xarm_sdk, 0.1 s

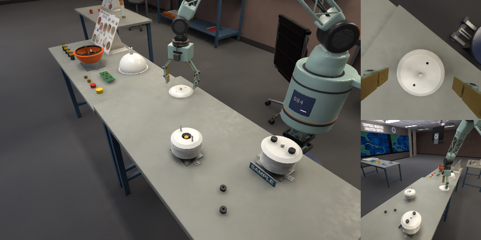R 569 -508 51, 0 0 -100, -50 87 0, 162. Camera 1276 478 729, -46 -64 -61, -81 58 -1
arm.set_servo_cartesian([568.7, -508.2, 50.9, -179.8, -0.1, -150.0])
arm.set_gripper_position(785)

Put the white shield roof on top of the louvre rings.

arm.set_servo_cartesian([569.4, -508.8, 30.3, -179.7, -0.2, -150.0])
